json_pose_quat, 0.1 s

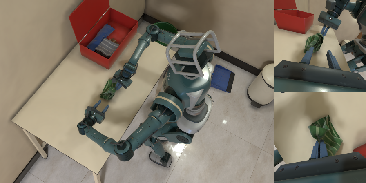R 395 145 73, 22 23 -95, 97 -19 17, 3. L 397 302 103, 1 -96 -29, -100 0 -1, 45. Base. Camera -70 940 1758, 18 -44 -88, -86 -50 7
{"right": {"position": [0.395, 0.145, 0.073], "rotation": [0.019, -0.756, -0.635, -0.160], "gripper": 0.003}, "left": {"position": [0.397, 0.302, 0.103], "rotation": [0.420, 0.567, -0.567, 0.426], "gripper": 0.045}, "base": [0.000, 0.000, 0.000]}

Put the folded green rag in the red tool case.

{"right": {"position": [0.401, 0.145, 0.091], "rotation": [0.016, -0.751, -0.647, -0.133], "gripper": 0.001}}
